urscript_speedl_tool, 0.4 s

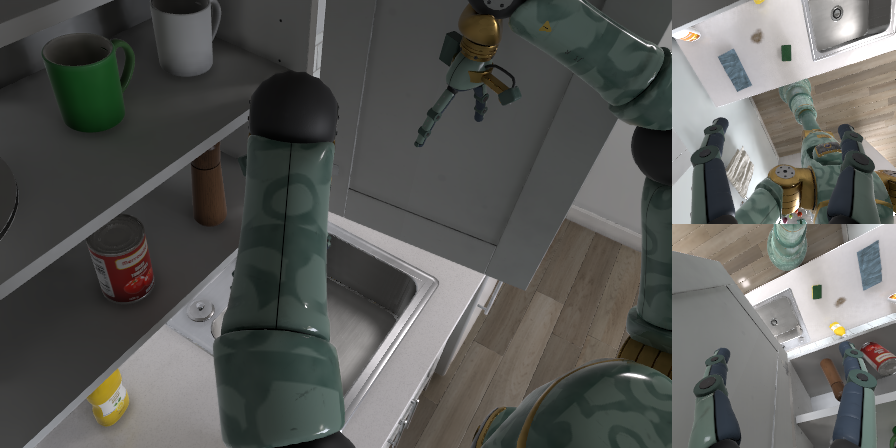R 171 385 545, -3 100 3, -80 -1 -60, 83, tips 0 -50 96, 0 49 97. L -11 423 356, -2 100 3, 81 0 59, 83, tips 0 50 96, 0 -49 97. Camera 697, 7 71 70, 100 -9 0

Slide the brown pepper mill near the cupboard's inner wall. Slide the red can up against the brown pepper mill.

speedl(in_tool([-0.034, 0.024, 0.111, -0.12, -0.63, -0.15]), a=5) # right
rq_move(0) # right
set_thumb([0.000, 0.000, 0.000]) # right
set_index([0.000, 0.000, 0.000]) # right
speedl(in_tool([0.020, -0.025, 0.119, -0.04, 0.60, 0.03]), a=5) # left
rq_move(0) # left
set_thumb([0.000, 0.000, 0.000]) # left
set_index([0.000, 0.000, 0.000]) # left
